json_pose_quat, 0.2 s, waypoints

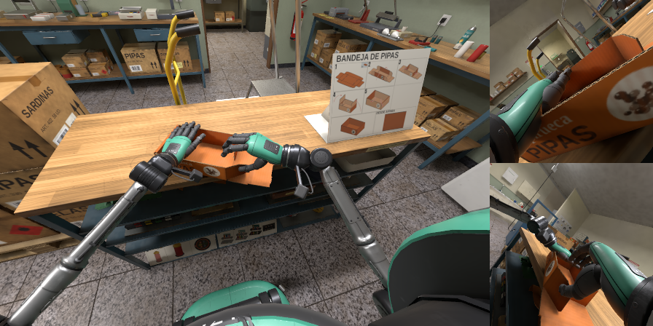R 449 -89 935, 38 61 -69, 36 59 72, 56, tips 16 11 125, 21 82 126, 4 83 125, -12 83 122, -28 85 109. L 584 34 859, 49 -20 -85, -78 34 -52, 29, tips 56 -104 74, 27 -143 97, 4 -153 102, -18 -145 97, -40 -123 86. Base. Camera 130 -22 1298, 63 -19 -75, -26 -96 3
{"right": {"position": [0.449, -0.089, 0.935], "rotation": [0.111, 0.249, 0.885, 0.377], "gripper": 0.056, "thumb": [0.016, 0.011, 0.125], "index": [0.021, 0.082, 0.126], "middle": [0.004, 0.083, 0.125], "ring": [-0.012, 0.083, 0.122], "little": [-0.028, 0.085, 0.109]}, "left": {"position": [0.584, 0.034, 0.859], "rotation": [0.153, -0.530, 0.803, -0.225], "gripper": 0.029, "thumb": [0.056, -0.104, 0.074], "index": [0.027, -0.143, 0.097], "middle": [0.004, -0.153, 0.102], "ring": [-0.018, -0.145, 0.097], "little": [-0.040, -0.123, 0.086]}, "base": [0.000, 0.000, 0.000]}

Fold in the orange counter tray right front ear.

{"right": {"position": [0.471, -0.077, 0.933], "rotation": [0.096, 0.214, 0.896, 0.377], "thumb": [0.015, 0.011, 0.124], "index": [0.021, 0.081, 0.126]}, "left": {"position": [0.584, 0.034, 0.851], "rotation": [0.153, -0.531, 0.803, -0.225], "gripper": 0.028, "index": [0.028, -0.140, 0.100], "ring": [-0.018, -0.144, 0.098]}}
